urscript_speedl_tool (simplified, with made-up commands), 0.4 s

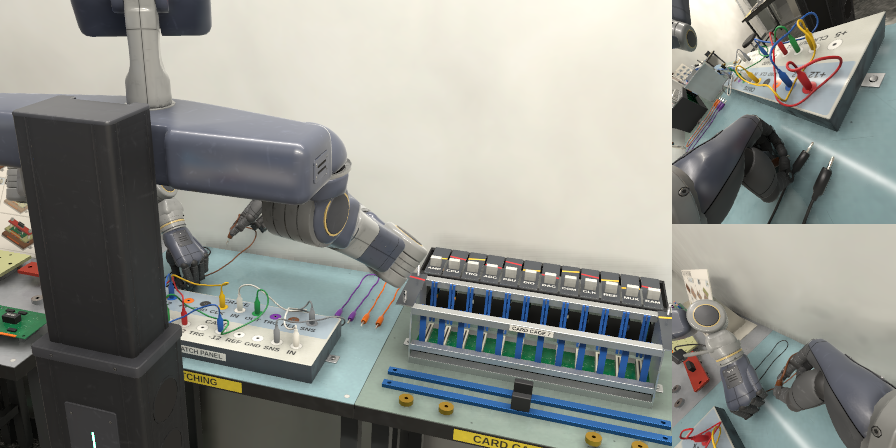R -217 653 1500, -74 64 -20, -13 16 98, 0, tips 14 35 124, 16 55 125, 6 45 63, -10 43 56, -22 42 51. L -333 790 1464, 0 100 0, -65 0 76, 0, tips 17 -38 106, 19 -51 108, 7 -43 73, -10 -40 65, -21 -39 59. Base. Camera 787, 0 39 92, 100 -1 0

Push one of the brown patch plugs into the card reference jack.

right: speedl(in_tool([0.000, 0.000, 0.000, 0.00, 0.00, 0.00]), a=5)
right: rq_move(254)
right: set_thumb([0.000, 0.000, 0.000])
right: set_index([0.000, 0.000, 0.000])
right: set_middle([0.000, 0.000, 0.000])
right: set_ring([0.000, 0.000, 0.000])
right: set_little([0.000, 0.000, 0.000])
left: speedl(in_tool([-0.002, 0.000, 0.002, 0.00, 0.00, 0.00]), a=5)
left: rq_move(255)
left: set_thumb([-0.002, -0.003, 0.000])
left: set_index([0.000, 0.000, 0.000])
left: set_middle([0.000, 0.000, -0.007])
left: set_ring([0.000, 0.000, -0.006])
left: set_little([-0.001, 0.001, -0.006])
set_base([0.000, 0.000, 0.000])
